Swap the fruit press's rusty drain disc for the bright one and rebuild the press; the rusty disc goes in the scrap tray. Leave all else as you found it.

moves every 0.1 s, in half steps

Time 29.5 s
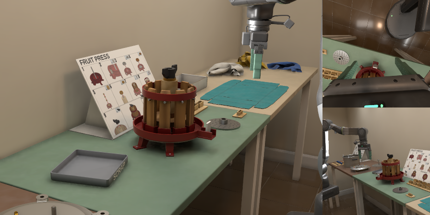C516 R572567584500600500488500401110e589485495

R501498498
B500497498
B501489493
B502477486
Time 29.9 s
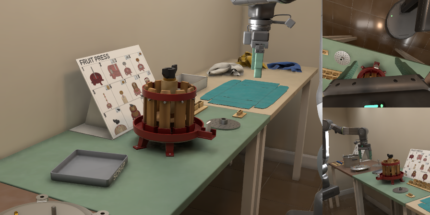C516 R574566587500600500486500401110e590485497

B503465478
B504455472
B504447467
B504441463
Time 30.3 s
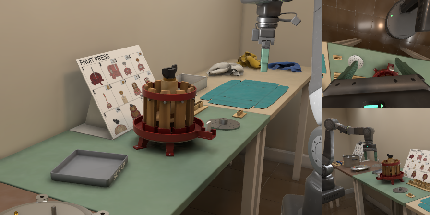C516 R586567611500600500478500403110e594485518

R500500500 B504437459
B505434458
B505434458
B504435459
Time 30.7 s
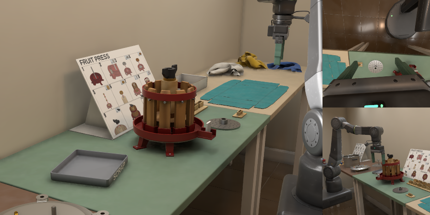C516 R607567642500600500466500406110e603485548

B504439461
B504445465
B504453470
B503462476
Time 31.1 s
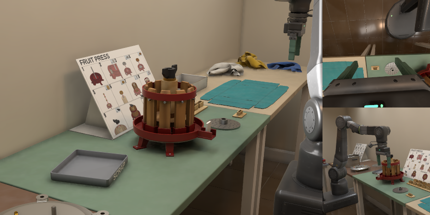C516 R627567665500600500456500410110e614485573

B502472482
B501483489
hold
hold
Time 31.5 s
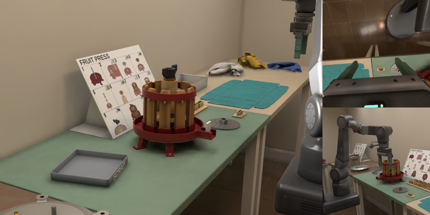C516 R633567670500600500454500411110e619485581

hold
hold
hold
hold
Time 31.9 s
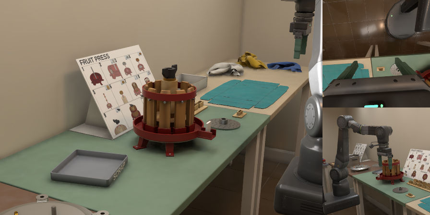C516 R633567670500600500454500411110e618485581

hold
R481496489500504500460
R457494478500508500460
R430490464500514500460
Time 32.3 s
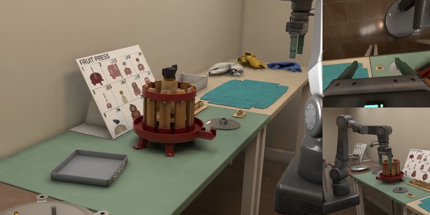C516 R627566667500600500450500413099e617485579

R412488455500518500500
R399486449500520500461
R394484447500522500500
R392484446500524500500
